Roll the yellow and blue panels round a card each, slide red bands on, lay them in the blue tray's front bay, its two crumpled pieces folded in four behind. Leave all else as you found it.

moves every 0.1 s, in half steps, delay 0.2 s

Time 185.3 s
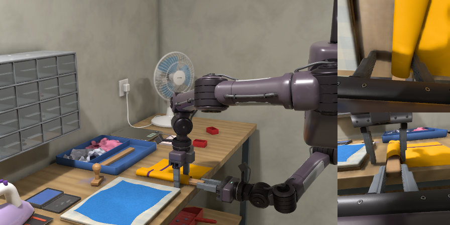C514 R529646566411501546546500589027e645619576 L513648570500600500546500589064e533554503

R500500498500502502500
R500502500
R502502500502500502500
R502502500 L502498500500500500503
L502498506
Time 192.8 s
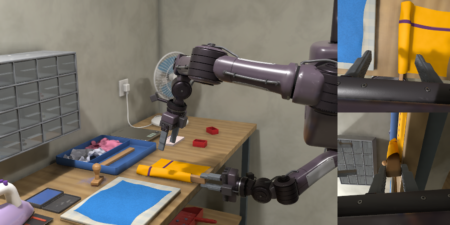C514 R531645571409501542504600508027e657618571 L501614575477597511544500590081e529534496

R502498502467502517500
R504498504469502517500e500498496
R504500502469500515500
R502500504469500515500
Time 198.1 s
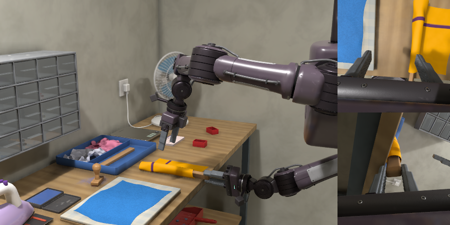C514 R535645579410500544485406468027e667611547 L500614575477597511544500590081e529533496

R504498504469500515500e498500494
R504500504467502515500e498502502
R504500504467502517500
R502500504469500517500e496502500
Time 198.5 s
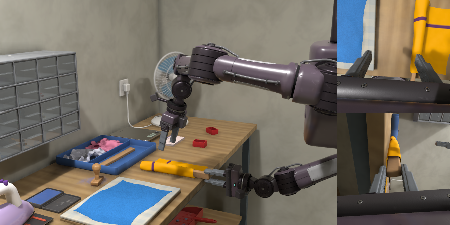C514 R536645580411500545496400493027e667611547 L501614575477597511544500590081e529533496

R502498502469500515500
R504496502469500515500e498500502
R504498504469500517500e499502510
R502498504469500517500
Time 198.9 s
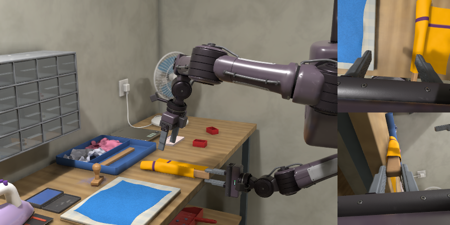C514 R536645581411501545508402517027e668610547 L500614575477597511544500590081e529533496

R502498504467502517500
R504498504467502515500e498502500
R504500504469500515500e501506514
R504500504469500515500
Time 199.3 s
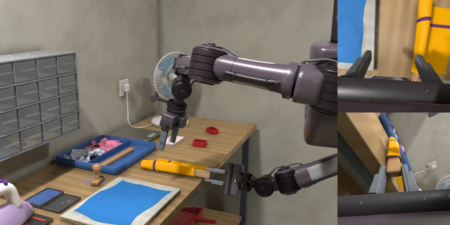C514 R536645582411501546520410540027e668610547 L500614575477597511544500590081e529533496

R504500504469500515500
R502500504469502515500e496500500
R502502504467502515500e497504510
R502502502467500515500
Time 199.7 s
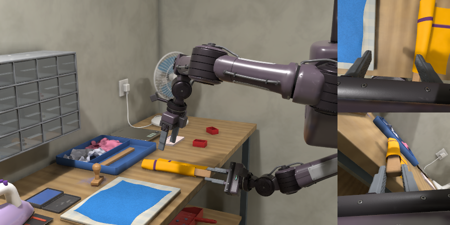C514 R537645583411501546530425559027e668610547 L501614575477597511544500590081e529533496

R504502504469500515500
R504502504469500515500e498500498
R502502502467502517500
R502502502467502517500e496502502
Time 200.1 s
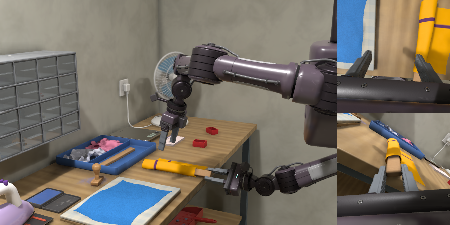C514 R537645584411501546538446575027e668610547 L500614575477597511544500590081e529533496

R502500502469500515500
R502500502469500515500e498502504
R504502502467500517500
R504502502469500517500e496502502
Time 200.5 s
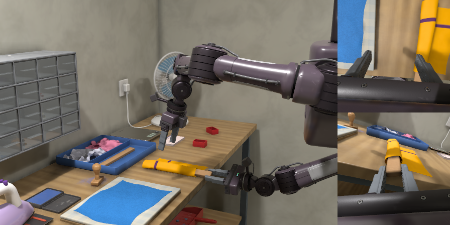C514 R538646584411501546544471585027e668610547 L500614575477597511544500590081e529533496

R502502502469502515500
R502502500471502514500e496504502
R502502500483500509500
R502500500
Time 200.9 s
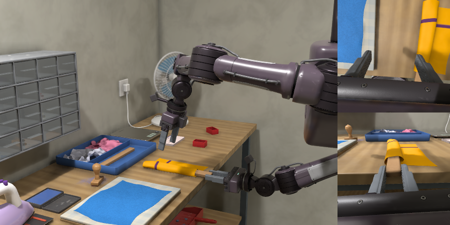C514 R538647585411501547546497588027e668610547 L500614575477597511544500590081e529533496

hold
hold
R502500500500500502519
R502500500506500499500
R500498498539500481500e494500497
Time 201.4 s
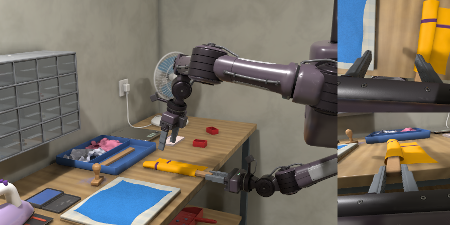C514 R538647585411501546546500589027e668610547 L500614575477597511544500590081e529533496

R500498498573500462500
R502498498588500452500
R502498500592500452500
R502498500592500452500
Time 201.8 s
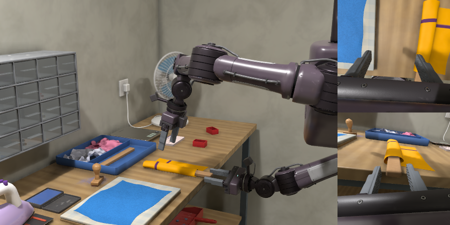C514 R538647585411500546542460581046e669611550 L500614575477597511544500590081e529533496

R502500500590500452500
R502498498590500452500e494512545
R502498498592500452500
R500498498592500452500
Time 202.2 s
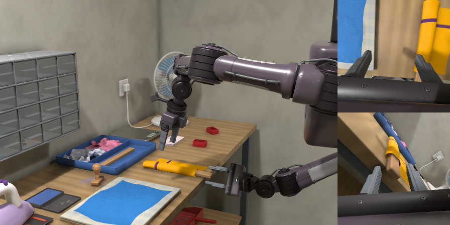C514 R538647585411500546517407532046e668613559 L500614575477597511544500590081e529533496

R500498498590500452500
R502498498590500452500e485506541
R502500500592500452500
R502500500592500452500
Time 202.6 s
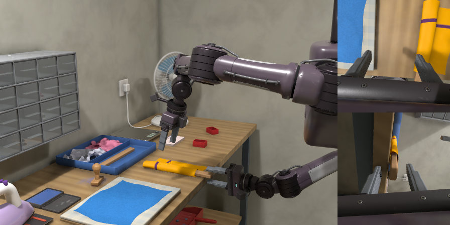C514 R538647585411500546481409464046e667615568 L500614575477597511544500590081e529533496

R500498498590502452500
R500498498590502452500
R502500498592500452500e481504538
R502498500592500452500
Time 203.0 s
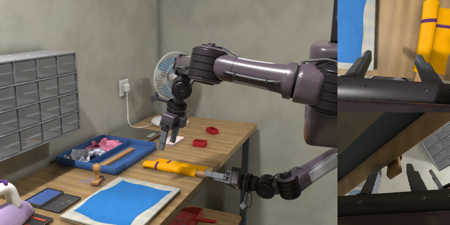C514 R538647585411500546457464417046e664615575 L501614575477597511544500590081e529533496

R500498500590500452500
R500498498590500452500
R502498498592500452500
R502498498592500452500e476500528
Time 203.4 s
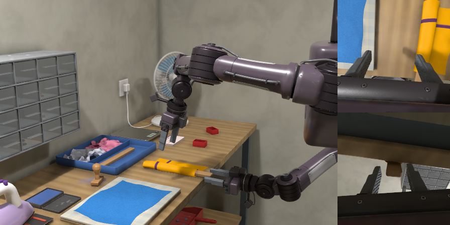C514 R538647585411500546458540419046e660615583 L501614575477597511544500590081e529533496

R502500498590500452500
R500500498590502452500
R500498498592502452500
R502498498592500452500
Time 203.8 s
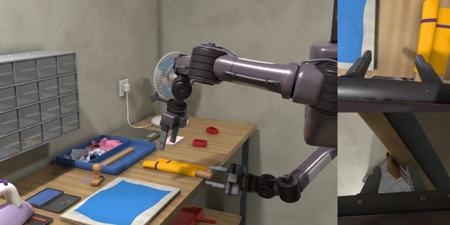C514 R538647585411500546484593468046e656615588 L501614575476597511544500590081e529533496

R502498498592500452500
R502498498592500452500e489500509
R500498500590500452500
R500498498590500452500e498500498
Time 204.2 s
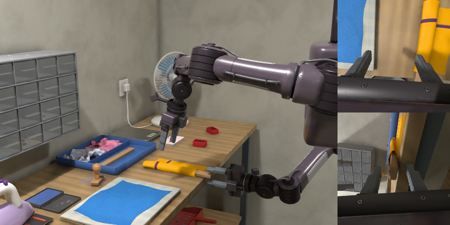C514 R538647585411500546519591536046e653615592 L501614575477597511544500590081e529533496

R500498498592500452500
R502500498592500452500
R502498500586500455500
R502498498554500471500
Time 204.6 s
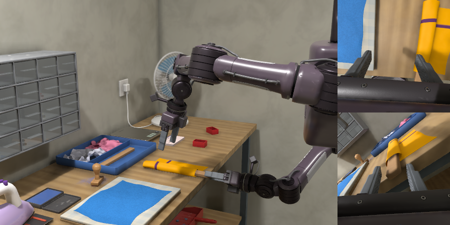C514 R538647585411500546543536583046e652615593 L501614575476597511544500590081e529533496

hold
hold
R502498498500500500493
hold
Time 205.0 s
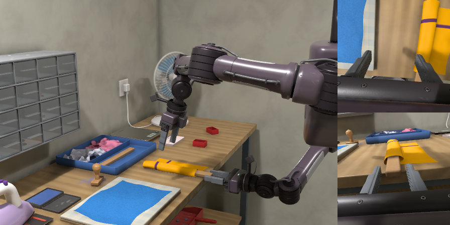C514 R538647585411500546546500589046e651614594 L501614575477597511544500590081e529533496

hold
hold
R502500498500500500493
hold
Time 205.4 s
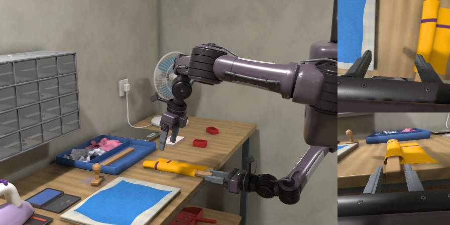C514 R538647585411500546546500589039e651614594 L501614575477597511544500590081e529533496

R500498498500500502493
hold
R500498498500500500493
R502498498
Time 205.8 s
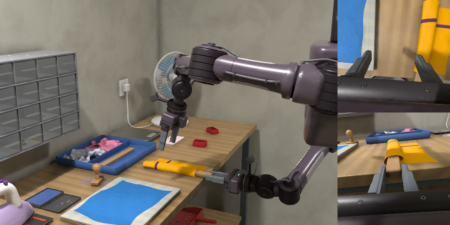C514 R538647585411500546546500589028e651614594 L501614575477597511544500590081e529533496

hold
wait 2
R502494500
R502490500
R500488498
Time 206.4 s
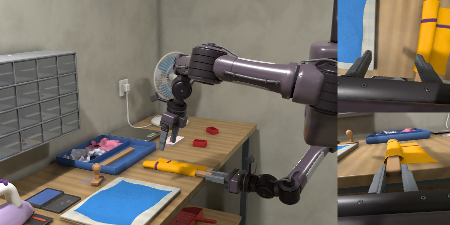C514 R538647585411500546546500589027e651614594 L501614575477597511544500590081e529533496

R502488496
R507492493
R515498491
R517498491
